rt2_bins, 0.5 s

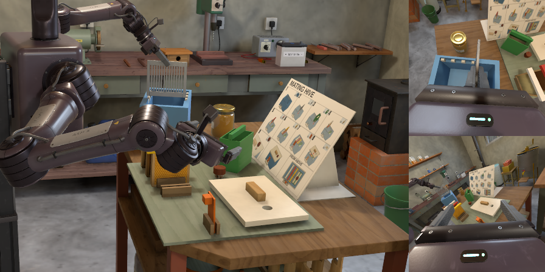R 322 -506 372, 76 63 -15, 56 -76 -34, 110. L 648 503 335, 59 -32 -74, -47 -88 0, 6. Base. Camera -299 -1601 792, 45 84 -31, 89 -46 5

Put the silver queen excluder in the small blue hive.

0 128 128 128 128 128 128 0 129 131 124 126 128 126 255 128 128 128
